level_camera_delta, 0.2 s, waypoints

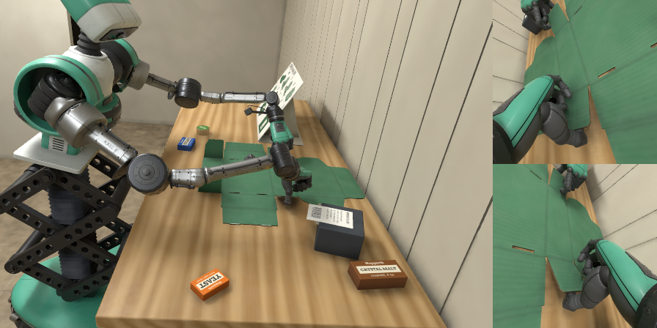R 192 569 951, 20 98 7, 40 -14 91, 30, tips 16 16 107, 16 78 108, 6 43 74, -10 40 66, -22 39 60. L 171 585 1265, 14 99 9, -24 -6 97, 30, tips 16 -16 107, 16 -78 106, 6 -44 74, -10 -40 66, -21 -39 60. Base. Camera 589, 4 44 90, 100 -9 0

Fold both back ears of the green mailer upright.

R499479523497496494499t500500500i500501500m500500500l500500500 L499506502501500501499t501500500i499500502m500500500r500500500l501500500 B500500500
